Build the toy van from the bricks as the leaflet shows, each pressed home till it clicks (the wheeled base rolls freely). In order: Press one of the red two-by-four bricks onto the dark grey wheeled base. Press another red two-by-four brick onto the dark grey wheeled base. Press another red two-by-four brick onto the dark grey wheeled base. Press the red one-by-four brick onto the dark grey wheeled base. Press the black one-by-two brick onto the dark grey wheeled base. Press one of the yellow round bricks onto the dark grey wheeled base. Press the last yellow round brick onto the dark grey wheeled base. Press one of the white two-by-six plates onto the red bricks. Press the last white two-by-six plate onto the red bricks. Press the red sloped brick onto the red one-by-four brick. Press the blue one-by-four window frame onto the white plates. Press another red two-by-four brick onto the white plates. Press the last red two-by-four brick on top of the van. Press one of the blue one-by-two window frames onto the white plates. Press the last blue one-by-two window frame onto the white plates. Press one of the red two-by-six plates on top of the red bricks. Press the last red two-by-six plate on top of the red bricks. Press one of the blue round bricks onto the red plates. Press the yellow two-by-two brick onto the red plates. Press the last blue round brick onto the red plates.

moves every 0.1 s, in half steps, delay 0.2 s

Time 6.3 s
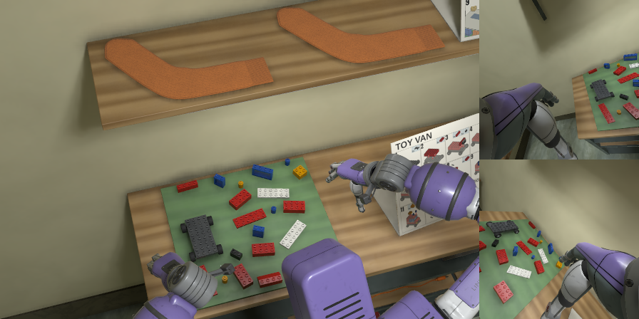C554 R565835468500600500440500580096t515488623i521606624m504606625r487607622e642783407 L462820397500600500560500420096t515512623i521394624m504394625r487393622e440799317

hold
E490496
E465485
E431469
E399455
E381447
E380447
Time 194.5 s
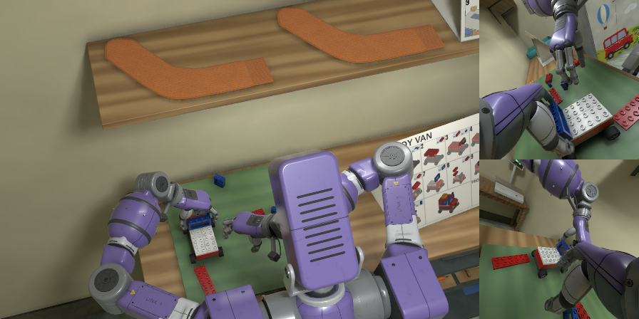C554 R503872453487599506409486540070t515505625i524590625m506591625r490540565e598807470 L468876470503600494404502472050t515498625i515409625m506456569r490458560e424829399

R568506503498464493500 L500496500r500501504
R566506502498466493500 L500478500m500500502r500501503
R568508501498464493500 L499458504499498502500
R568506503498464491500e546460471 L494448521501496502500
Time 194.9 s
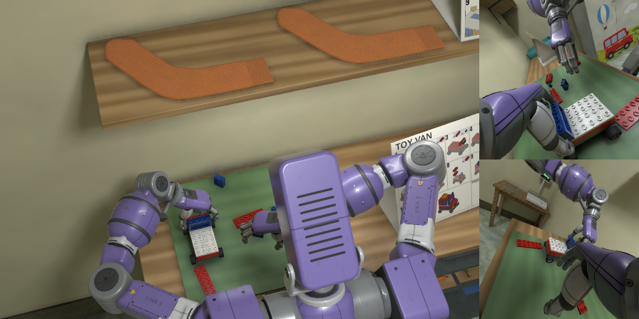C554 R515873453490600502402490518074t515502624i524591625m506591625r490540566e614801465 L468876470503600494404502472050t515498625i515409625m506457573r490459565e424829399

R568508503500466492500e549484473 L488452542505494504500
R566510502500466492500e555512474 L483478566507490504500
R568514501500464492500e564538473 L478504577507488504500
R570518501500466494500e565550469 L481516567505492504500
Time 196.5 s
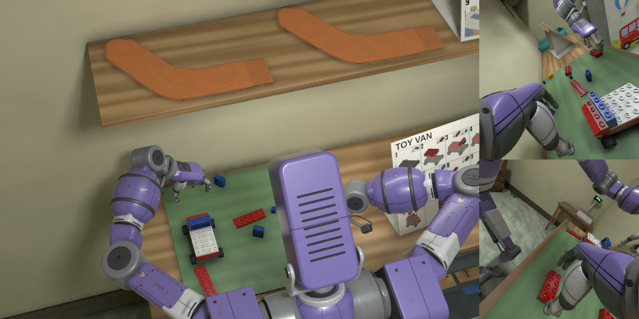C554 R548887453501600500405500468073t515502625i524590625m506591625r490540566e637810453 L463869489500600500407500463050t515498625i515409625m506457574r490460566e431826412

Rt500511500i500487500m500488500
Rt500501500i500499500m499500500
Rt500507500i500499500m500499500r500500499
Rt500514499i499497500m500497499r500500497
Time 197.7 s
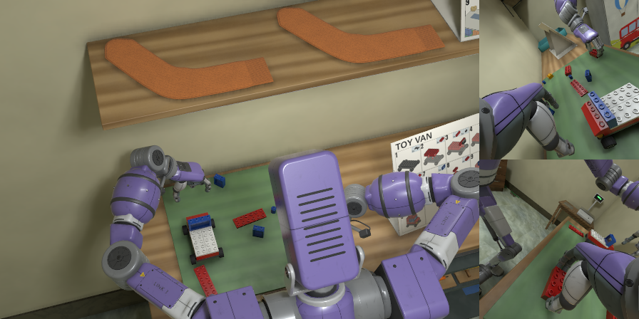C554 R548889453500600500405500468059t515509624i523582625m506582625r490540560e636811453 L463869489500600500407500463050t515498625i515409625m506457574r490460566e431826412

R415456499500502500500e428468548
R396460500500502500500r500501498e407466555
R394466499500502500500e399468548
R392472498500504500500e390474542
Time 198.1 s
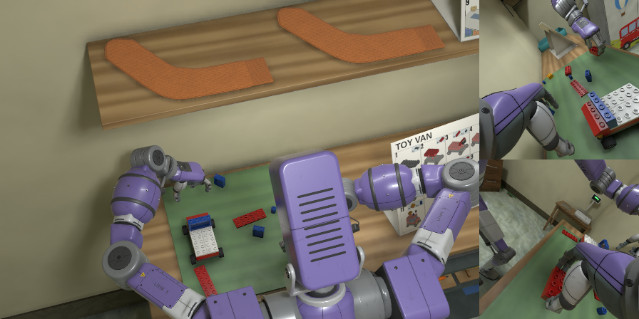C554 R534879453501600500405501469059t515509624i523582625m506582625r490541557e623805461 L463869490500600500407500463050t515498625i515409625m506457574r490460566e431826412

R393476496e393476532
R391478496e395480524
R390480498499504502500e398490517
R390482500e393492509
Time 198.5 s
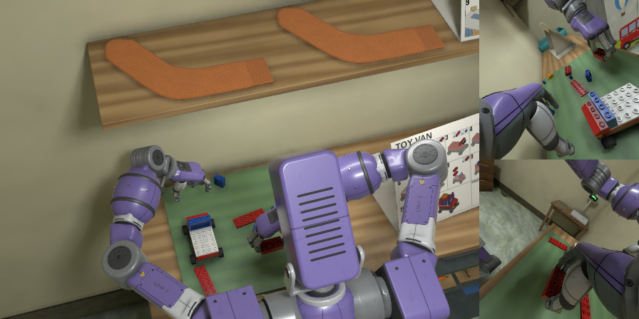C554 R512874452501600500404501471059t515509624i523582625m506582625r490542556e601800469 L463869489500600499407500463050t515498625i515409625m506457574r490460566e431826412

R388488499500504500500
R392492498
R399496498
R419502500e424512489
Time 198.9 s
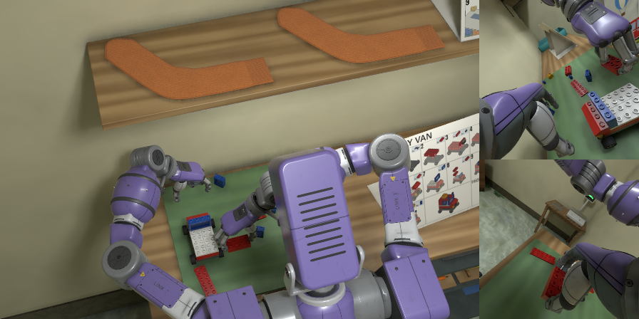C554 R486870452502600499404502473059t515509624i523582625m506582625r490542556e578800470 L463869489500600500407500463050t515498625i515409625m506457574r490460566e431826412

R444510501
R471508500501502502500
R489504501
hold
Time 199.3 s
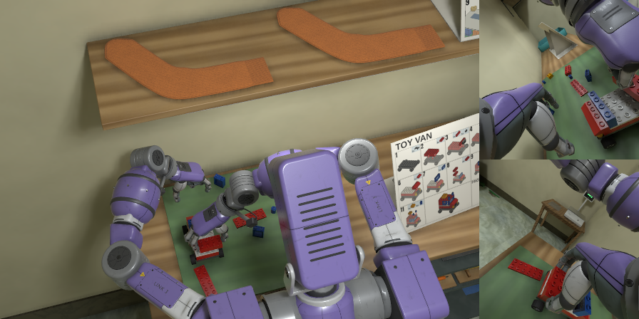C554 R474871452502600499404501474059t515509624i523582625m506582625r490542556e566803468 L463869489500600499407500463050t515498625i515409625m506457574r490460566e431826412

R502500501500500500500
hold
R500500500
R500506500
R501510498
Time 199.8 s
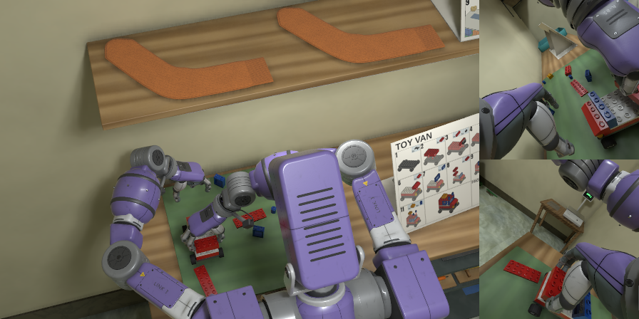C554 R473871452501600499403501474059t515509624i523582625m506582625r490542556e566803468 L463869489500600500407500463050t515498625i515409625m506457574r490460566e431826412

R501512498
R500508500
R500506500
R500502500
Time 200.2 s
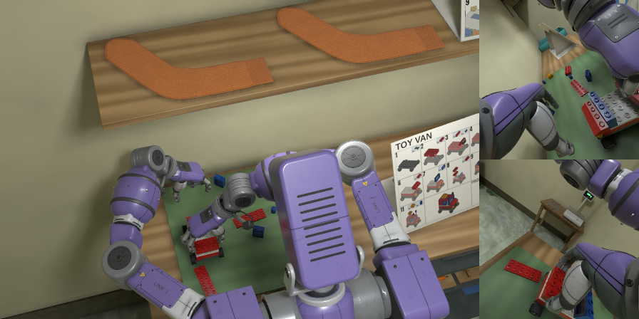C554 R473873451501600499403501474059t515509624i523582625m506582625r490542556e566804468 L463869489500600500407500463050t515498625i515409625m506457574r490460566e431826412

hold
hold
hold
R500498500
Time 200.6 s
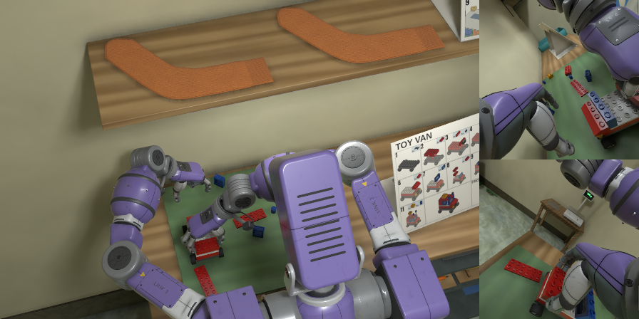C554 R473874451501600499403501474059t515508624i523582625m506582625r490542556e566804468 L463869489500600500407500463050t515498625i515409625m506457574r490460566e431826412

R500496500
R498496499500498500500
hold
R498502499
R498506501
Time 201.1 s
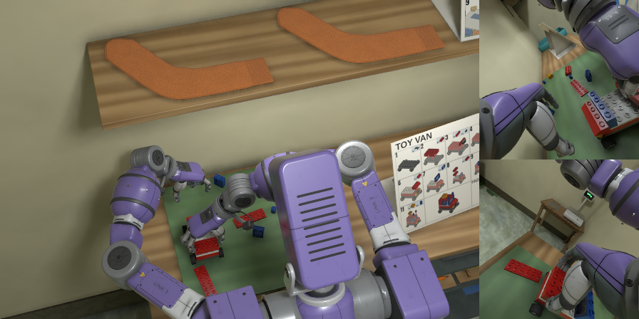C554 R473873451501600499404501474059t515508624i523582625m506582625r490542556e566804468 L463869489500600500407500463050t515498625i515409625m506457574r490460566e431826412

hold
R500502500
hold
hold
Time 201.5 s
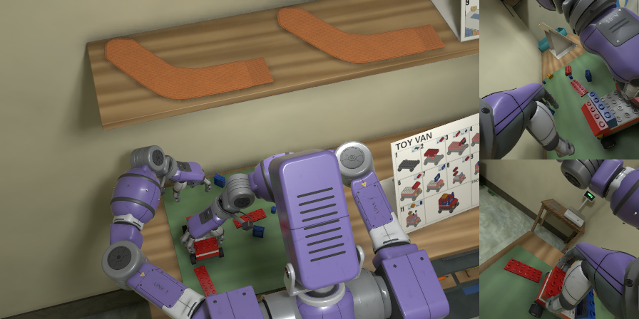C554 R473874451501600499404501473059t515508624i523582625m506582625r490542556e566804468 L463869489500600500407500463050t515498625i515409625m506457574r490460566e431826412

hold
R500504500t501520498i500490499m500490498r500501500
R500506500t502534494i499483498m499484496r500501501
R500508500t503543490i499479497m499480494
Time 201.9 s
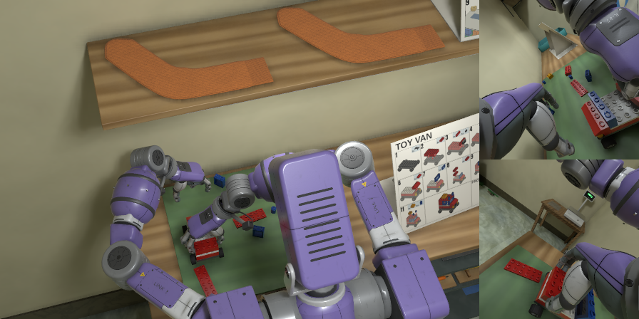C554 R473874451501600499404501473058t515508624i523582625m506582625r490542556e566804468 L463869489500600500407500463050t515498625i515409625m506457574r490460566e431826412

R500512500t503543489m499480494
R500516500t503544488i498478496m500479494r500500499
R500518500
R501522498t503544489
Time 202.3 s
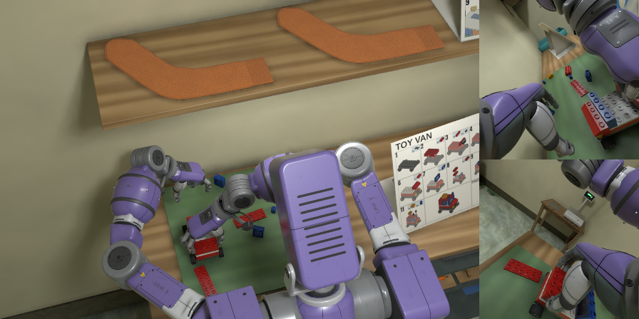C554 R473874451501600500404500474057t515509624i524581625m506581625r490543557e566805468 L463869489500600500407500463050t515498625i515409625m506457574r490460566e431826412

R501524498
R502528499
R502528499
R502526501
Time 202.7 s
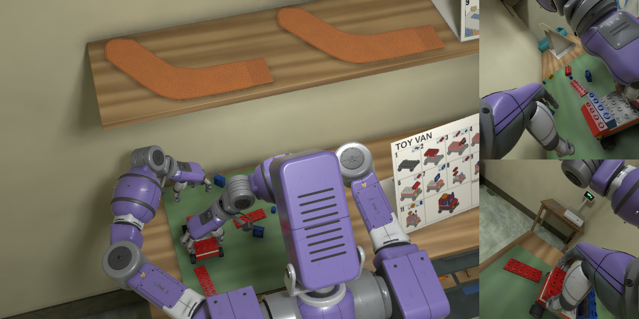C554 R473875451500600500404500474057t515508624i523580625m506581624r490543556e566805468 L463869489500600500407500463050t515498625i515409625m506457574r490460566e431826412

R502524501
R502514499
R502506499e496496499
R502504499
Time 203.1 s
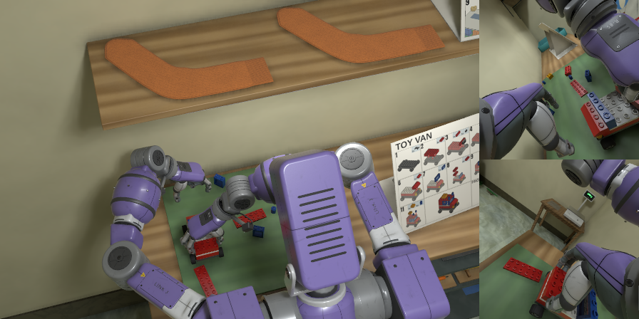C554 R473875451501600500404501474057t515508624i523580625m506581624r490543556e565805468 L463869489500600500407500463050t515498625i515409625m506457574r490460566e431826412

hold
hold
hold
hold
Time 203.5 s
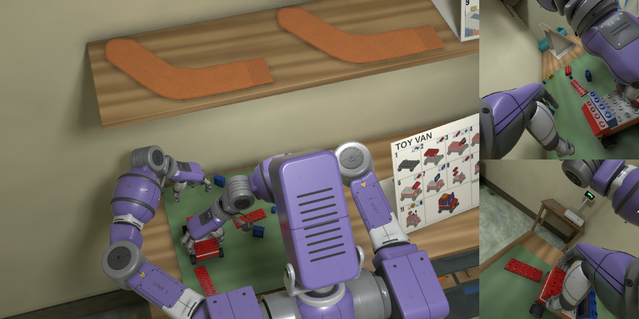C554 R473875451501600499404501474057t515509624i524581625m506581624r490543556e565804468 L463869489500600500407500463050t515498625i515409625m506457574r490460566e431826412

hold
Lt500502500i501498500m500500504
Lt500506500i503493500m499495522
Lt500511500i506489500m498472544
Lt500512499i506489499m500448544
Li505493498m501445526
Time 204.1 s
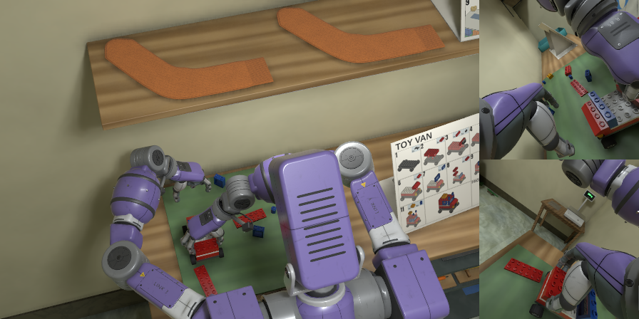C554 R473875451501600499404501474057t515509624i524581625m506581624r490543556e565804468 L463869489500600500407500463063t515504625i518401626m505451599r490460566e431826412

Lt500504499m502463507
Lm501483500
hold
hold
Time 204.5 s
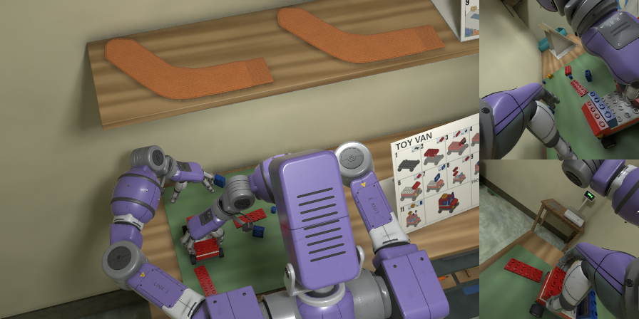C554 R473875451501600499404501474057t515509624i524581625m506581624r490543556e565804468 L463869489500600500407500463096t515512623i523398625m506397626r490460566e431826412

R502502501
R502500501t502534494i499483498m500484497
Rt501512499i500494499m500494499
Rt500499500i500501500m499500500
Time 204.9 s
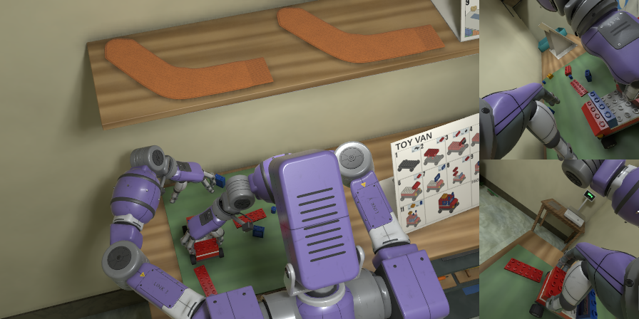C554 R473875451501600499404501474057t515509624i524581625m506581625r490543556e565804468 L463869489500600500407500463096t515512623i523398626m506393625r490460566e431826412

Rt500499500m500501500
Rt500498500i499502500m500501500
Ri500502500m500502500
Rt500495500i500505500m500505500r500499502
Rt500494500i500509500m500511500r500499505
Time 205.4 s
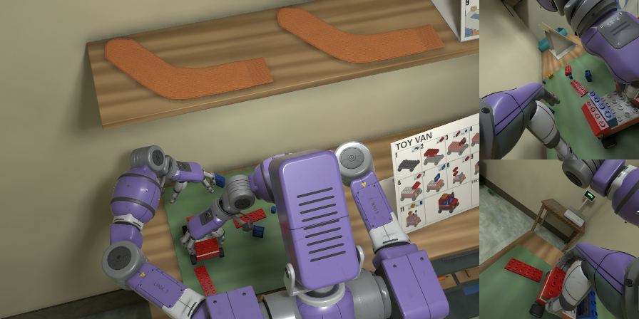C554 R473875451501600499404501473063t515505624i523584625m506584625r490543556e566804468 L463869489500600500407500463096t515512623i523398626m506393625r490460566e431826412

Rt500496500i500506500m500507500r500497506
Rt500499500m500503500r500498506
Rt500501500r500499505 L504502501t500497501i501500500m500503500
Rr500500504 L523504500500504500500t500492502i501506500m500509500
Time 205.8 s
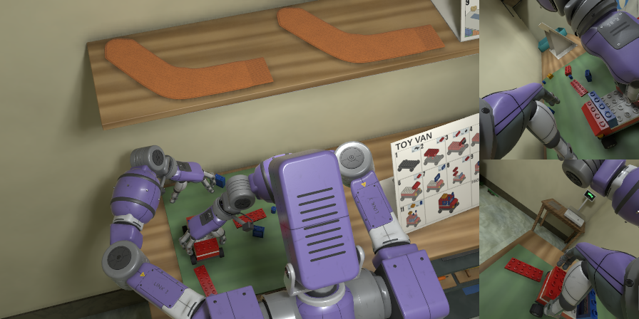C554 R473875451501600499404501473076t515501624i524591625m506592625r490540562e566804468 L463869489500600500407500463096t515512623i523398626m506393625r490460566e431826412

R500496500t500501500 L549508502500508500500t500489501i500509500m500512500
R504480501 L578510504500514500500t500488501i500508499m500511500
R512460501 L594512506500516500500t500494501i500498500m500502500e527506530
R541452501500502500500 L605512505500518500500t500501500i500499500m500501500e532504534
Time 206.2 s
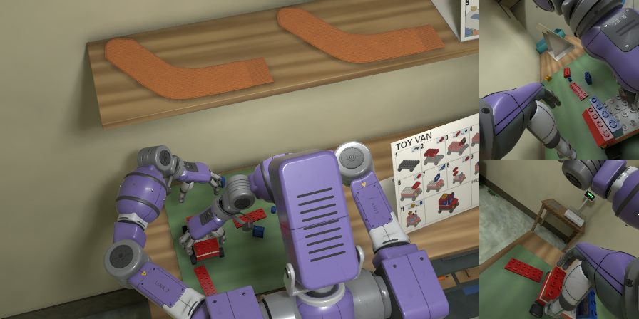C554 R473873451501600499404501473075t515502624i524591625m506592625r490540566e566804468 L472870490500600499405500468079t515501625i523408626m506405625r490460566e433828414

R570458503 L605510505500518500500t500501500m500501500e537504538
R590468505500504500500 L607510504500518500500t500490500i500507500m500507500r500500499e544510542
R599476503500504500500 L609510506500518500500t500479500i500511500m500511499r500500497e550508543
R599484503500504500500 L607510505501516498500t500503499i500499499m500501500r500500501e552506542
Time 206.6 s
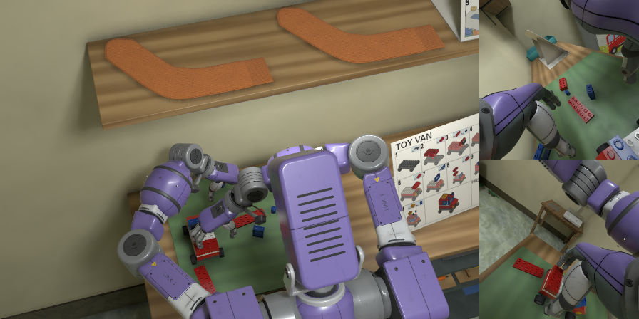C554 R488864452501600500403500476075t515502624i524591625m506592625r490540566e579797469 L496873491499600499402499482070t515495625i524410626m506410625r490460565e441829423

R601490504500504500500 L607510505501518498500t500504499i500498499m500498500r500500501
R601498504 L607514504500518500500t500510499i500495499m500495500
R603504504498504499500e604504480 L609518504500518500500i500499500
R596512505e596508476 L603522504500514500500
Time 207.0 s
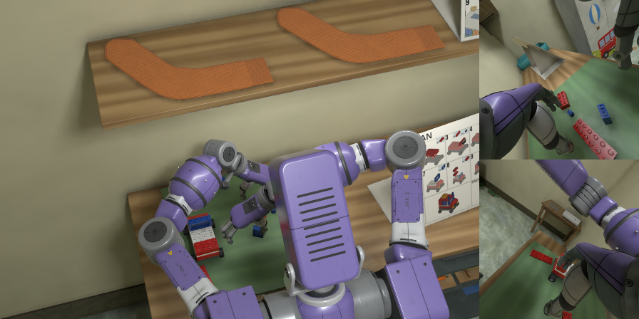C554 R506862453500600500402500478075t515502624i524591625m506592625r490540566e600794467 L515875492500600499400500493071t515496625i524409625m506410625r490460566e453830432

R589518502 L595526504500512500500
R564526502501502498500 L568530503502508501500
R539530501 L541532501
R516522501 L518522501501502498500
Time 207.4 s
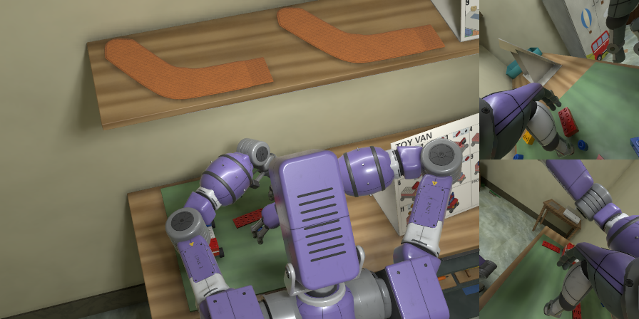C554 R524866453500600500402500480075t515502624i524591625m506592625r490540566e618798462 L535880493499600499400499502073t515497624i524409625m506409625r490460566e467833438

hold
hold
hold
L500520500502500501500
